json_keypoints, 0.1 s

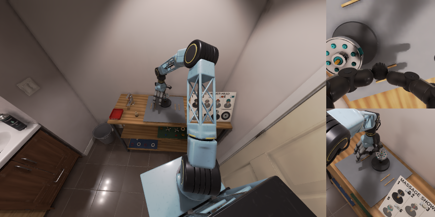R 800 -126 174, -1 0 -100, -67 74 0, 19, tips 0 -23 158, 30 96 175, 0 19 160, -30 96 175. Camera 13 174 909, 63 -25 -73, -37 -93 0
{"arm": {"points": [801.0, -125.9, 293.8, 813.5, -140.3, 173.7, 787.2, -111.3, 173.9], "thumb": [0.0, -23.3, 157.9], "index": [30.3, 96.5, 175.4], "middle": [0.0, 19.1, 160.1], "ring": [-30.3, 96.4, 175.2]}}

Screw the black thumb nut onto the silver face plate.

{"arm": {"points": [820.3, -153.7, 299.8, 828.9, -160.8, 179.7, 810.1, -145.7, 179.9], "thumb": [0.0, -16.9, 154.9], "index": [30.3, 95.8, 175.8], "middle": [0.0, 9.6, 155.6], "ring": [-30.3, 95.5, 175.7]}}
